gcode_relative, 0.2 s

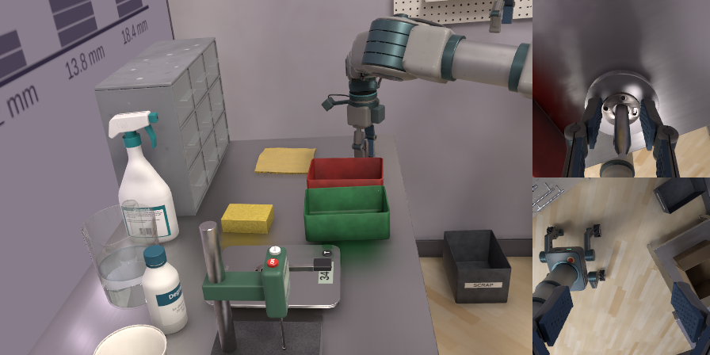R 375 -410 245, 0 0 -100, 0 -100 0, 96. L 555 5 28, 0 -1 -100, 0 -100 1, 40. Base. Camera 0 1061 574, 57 -69 -44, -80 -59 -10

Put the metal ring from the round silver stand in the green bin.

T2 G91 G1 X0.0 Y-0.2 Z9.0 A0.0 B0.0 C0.0 S29.7
